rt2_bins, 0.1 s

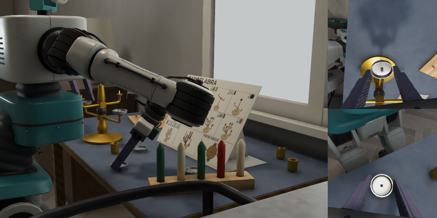R 227 -123 20, -42 40 -81, 68 73 1, 52. L 323 315 141, 12 -38 -92, 96 30 0, 52. Base. Camera -299 -1094 401, 57 80 -19, 81 -58 0

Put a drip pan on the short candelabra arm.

0 128 128 128 128 128 128 171 128 128 128 128 128 128 117 128 128 128
